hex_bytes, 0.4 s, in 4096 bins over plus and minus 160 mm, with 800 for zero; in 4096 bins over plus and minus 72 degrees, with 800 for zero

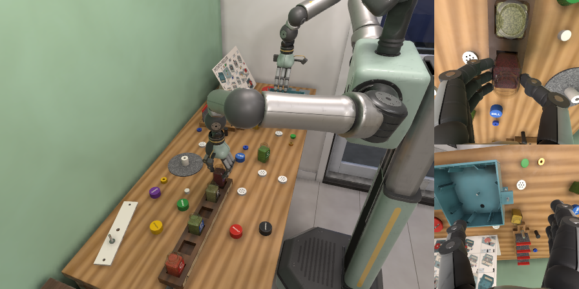R 293 589 1264, -1 100 0, -37 0 -93, 126, tips 0 -75 145, 23 74 147, 0 74 147, -23 74 147. L -32 752 825, 0 100 -1, -93 1 36, 41, tips 0 29 145, 23 -28 146, 0 -29 147, -23 -28 146. Base. Camera 859, -3 60 80, 100 5 0

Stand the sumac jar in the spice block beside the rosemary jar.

8008008008008008000008008008008008008008008008008008008008037FF881800800800CB4800800800800800800800800800800800800800800800
